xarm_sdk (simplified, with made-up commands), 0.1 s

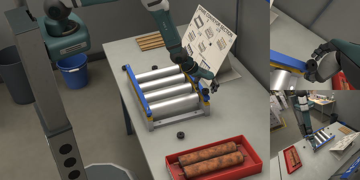R 571 -282 143, 0 0 -100, 86 -51 0, 47, tips 15 16 124, 24 78 125, 6 78 126. Base. Camera -207 -1425 1220, 28 75 -60, 89 -44 -12
arm.set_servo_cartesian([570.6, -282.3, 142.6, -180.0, -0.1, 59.5])
arm.set_gripper_position(418)
arm.move_thumb(15.2, 15.6, 124.4)
arm.move_index(24.2, 77.6, 125.2)
arm.move_middle(6.4, 78.0, 125.5)
base.move(0.0, 0.0, 0.0)

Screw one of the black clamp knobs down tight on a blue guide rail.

arm.set_servo_cartesian([584.0, -283.6, 142.5, -180.0, -0.1, 60.0])
arm.set_gripper_position(504)
arm.move_thumb(15.2, 10.6, 124.4)
arm.move_index(24.2, 82.6, 125.2)
arm.move_middle(6.4, 83.0, 125.5)
base.move(-0.1, 0.0, 0.0)
